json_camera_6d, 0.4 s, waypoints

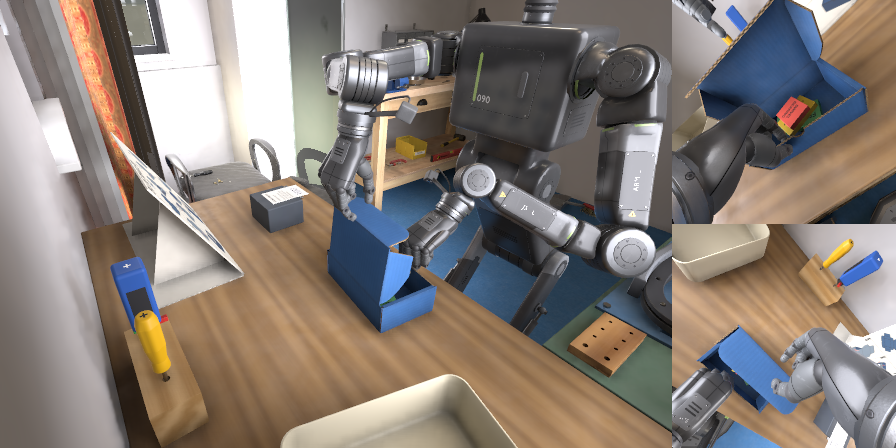R 45 -34 704, 32 63 71, -68 67 -29, 18, tips 15 24 124, 15 70 126, 7 44 74, -10 40 66, -21 39 60. L 163 96 809, -6 87 48, 89 -17 43, 0, tips 15 -42 124, 16 -56 126, 6 -45 63, -10 -43 56, -22 -42 50. Base. Camera 553, 0 -86 -51
{"right": {"position": [0.045, -0.034, 0.704], "rotation": [0.660, 0.384, -0.646, -0.678, 0.674, -0.293], "gripper": 0.018, "thumb": [0.015, 0.024, 0.124], "index": [0.015, 0.070, 0.126], "middle": [0.007, 0.044, 0.074], "ring": [-0.010, 0.040, 0.066], "little": [-0.021, 0.039, 0.060]}, "left": {"position": [0.163, 0.096, 0.809], "rotation": [-0.460, -0.453, 0.764, 0.885, -0.172, 0.432], "gripper": 0.000, "thumb": [0.015, -0.042, 0.124], "index": [0.016, -0.056, 0.126], "middle": [0.006, -0.045, 0.063], "ring": [-0.010, -0.043, 0.056], "little": [-0.022, -0.042, 0.050]}, "base": [0.000, 0.000, 0.000]}

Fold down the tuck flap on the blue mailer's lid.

{"right": {"position": [0.045, -0.034, 0.704], "rotation": [0.651, 0.389, -0.652, -0.685, 0.672, -0.283], "gripper": 0.017, "thumb": [0.015, 0.024, 0.124], "index": [0.015, 0.070, 0.126], "middle": [0.007, 0.044, 0.074], "ring": [-0.010, 0.040, 0.066], "little": [-0.021, 0.039, 0.060]}, "left": {"position": [0.168, 0.074, 0.782], "rotation": [-0.437, -0.469, 0.768, 0.898, -0.173, 0.405], "gripper": 0.000, "thumb": [0.015, -0.036, 0.123], "index": [0.016, -0.063, 0.125], "middle": [0.006, -0.045, 0.064], "ring": [-0.011, -0.043, 0.058], "little": [-0.022, -0.041, 0.052]}, "base": [0.000, 0.000, 0.000]}
